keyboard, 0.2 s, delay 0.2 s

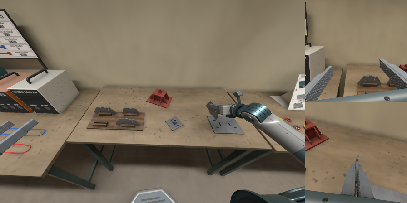R 405 489 481, -10 62 78, 99 1 12, 6. L -524 338 232, 11 7 99, 97 -23 -9, 128. Base. Camera 638, 0 68 73, 100 0 0

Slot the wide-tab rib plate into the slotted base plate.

R> d22 f25 s9 e2 x6
